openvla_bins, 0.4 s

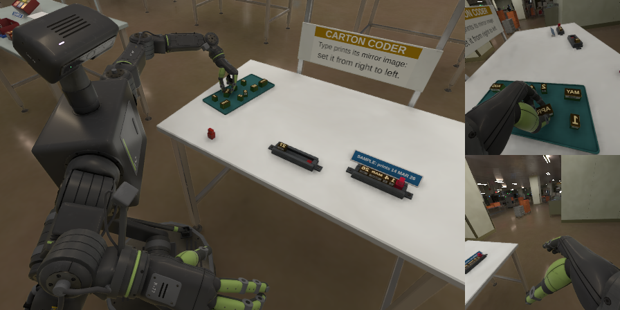R -2 182 442, 60 15 79, 73 29 -61, 96, tips 15 -12 123, 21 106 124, 4 106 125, -13 107 122, -28 104 102. L -26 -292 1256, -11 94 32, -95 -19 23, 6, tips 15 -34 124, 15 -65 125, 7 -44 70, -10 -40 62, -21 -40 56. Base. Camera 705, -3 -71 -70

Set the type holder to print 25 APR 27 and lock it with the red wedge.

128 128 128 128 128 128 255 128 128 128 128 128 128 128 128 128 128 128 128 128 128 128 128 123 125 128 128 128 0 128 128 128 128 129 128 128 128 125 128 127 125 127 127 126 128 128 128
